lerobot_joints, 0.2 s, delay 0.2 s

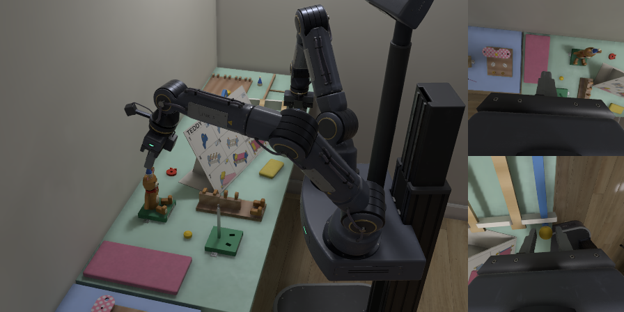R joints 40 18 -44 111 15 37 7, 134 -560 84, 0 0 -100, -99 16 0, 39. L joints -9 37 20 60 -34 74 12, 616 102 352, 33 -9 -94, -26 -97 0, 0. Torso joints 460. Base. Camera 412 1288 1191, -1 -82 -57, -100 2 0
{"right_j1.pos": 40.4, "right_j2.pos": 17.7, "right_j3.pos": -44.0, "right_j4.pos": 111.3, "right_j5.pos": 15.4, "right_j6.pos": 36.7, "right_j7.pos": 7.4, "right_grip.pos": 35, "left_j1.pos": -9.0, "left_j2.pos": 37.2, "left_j3.pos": 20.3, "left_j4.pos": 60.1, "left_j5.pos": -34.1, "left_j6.pos": 73.8, "left_j7.pos": 12.1, "left_grip.pos": 0, "t1.pos": 460.3, "forward.pos": 0.0, "left.pos": 0.0, "turn_left.pos": 0.0}

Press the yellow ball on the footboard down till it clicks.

{"right_j1.pos": 39.5, "right_j2.pos": 16.9, "right_j3.pos": -44.6, "right_j4.pos": 111.2, "right_j5.pos": 14.4, "right_j6.pos": 37.5, "right_j7.pos": 8.3, "right_grip.pos": 35, "left_j1.pos": -9.0, "left_j2.pos": 37.2, "left_j3.pos": 20.3, "left_j4.pos": 60.1, "left_j5.pos": -34.1, "left_j6.pos": 73.8, "left_j7.pos": 12.1, "left_grip.pos": 0, "t1.pos": 460.4, "forward.pos": 0.0, "left.pos": 0.0, "turn_left.pos": 0.0}
